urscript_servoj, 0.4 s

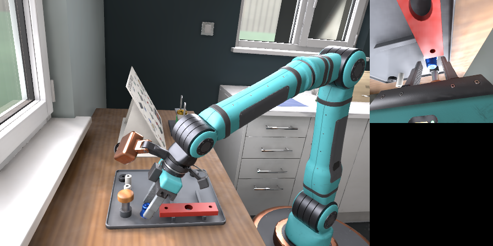R joints -22 6 105 -15 44 31, 753 232 28, 45 -1 -89, 2 100 0, 46. Camera 784 800 473, -17 -92 -35, -98 16 8
servoj([-0.3770, 0.1018, 1.8396, -0.2532, 0.7755, 0.5367])
rq_move(147)

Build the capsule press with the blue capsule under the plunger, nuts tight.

servoj([-0.3771, 0.1037, 1.8416, -0.2543, 0.7722, 0.5378])
